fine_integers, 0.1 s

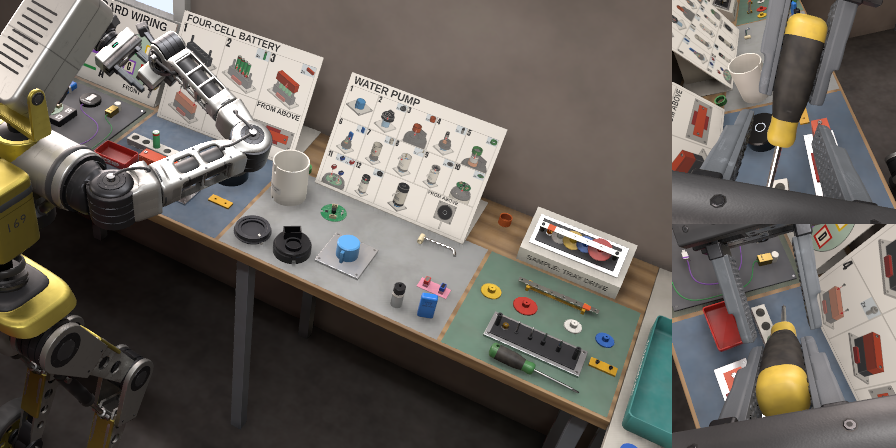R 474 47 281, 37 53 -76, 92 -12 36, 29. L 486 82 261, 5 -91 -42, -92 12 -37, 50. Base. Camera -789 -1109 1381, 67 33 -67, 53 -84 11
47378,4650,28058,-20221,-19941,-10238,2922,48599,8165,26090,12797,-18651,12319,5046,0,0,0

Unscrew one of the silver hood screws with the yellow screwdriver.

47356,4684,28115,-20211,-19938,-10260,26,47680,12506,26595,13199,-18359,12087,5046,-13,3,-2
